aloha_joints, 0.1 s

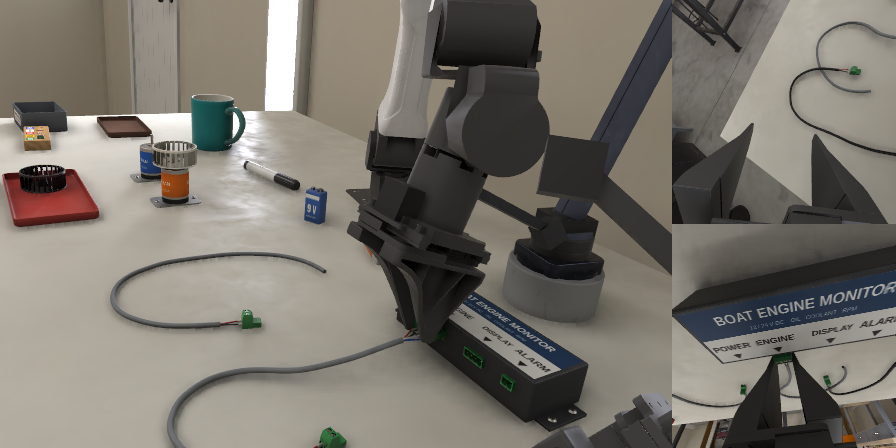R joints 72 24 94 52 107 59, 196 69 33, 34 6 -94, -20 98 -1, 19. L joints -38 -23 141 42 53 79, 316 327 109, 58 -30 -75, -79 -43 -44, 75. Camera 443 475 300, -34 -87 -36, -94 33 8
[-0.664, -0.397, 2.462, 0.728, 0.932, 1.387, 1.00, 1.257, 0.426, 1.642, 0.900, 1.875, 1.024, 0.26]

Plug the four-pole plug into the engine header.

[-0.664, -0.397, 2.462, 0.728, 0.932, 1.387, 1.00, 1.257, 0.426, 1.642, 0.904, 1.867, 1.026, 0.13]
